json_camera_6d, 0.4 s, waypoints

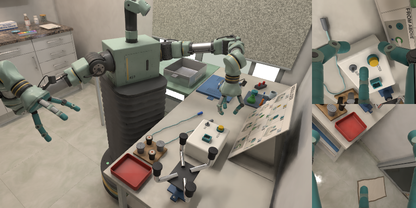R -323 59 685, 73 65 19, -24 51 -83, 142, tips 0 -82 147, 71 41 147, -71 41 147. L 341 29 939, 5 87 49, 87 21 -45, 52, tips 0 34 146, 29 -17 146, -29 -17 146. Base. Camera 705, 4 -82 -57
{"right": {"position": [-0.323, 0.059, 0.685], "rotation": [0.638, -0.561, -0.527, -0.239, 0.506, -0.829], "gripper": 0.142, "thumb": [0.000, -0.082, 0.147], "index": [0.071, 0.041, 0.147], "middle": [-0.071, 0.041, 0.147]}, "left": {"position": [0.341, 0.029, 0.939], "rotation": [0.496, -0.453, 0.741, 0.866, 0.206, -0.455], "gripper": 0.052, "thumb": [0.000, 0.034, 0.146], "index": [0.029, -0.017, 0.146], "middle": [-0.029, -0.017, 0.146]}, "base": [0.000, 0.000, 0.000]}

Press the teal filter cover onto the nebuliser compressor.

{"right": {"position": [-0.323, 0.059, 0.685], "rotation": [0.639, -0.560, -0.527, -0.240, 0.506, -0.829], "gripper": 0.142, "thumb": [0.000, -0.082, 0.147], "index": [0.071, 0.041, 0.147], "middle": [-0.071, 0.041, 0.147]}, "left": {"position": [0.453, -0.051, 1.057], "rotation": [0.091, -0.426, 0.900, 0.962, -0.195, -0.190], "gripper": 0.052, "thumb": [0.000, 0.034, 0.146], "index": [0.029, -0.018, 0.146], "middle": [-0.030, -0.017, 0.146]}, "base": [0.000, 0.000, 0.000]}
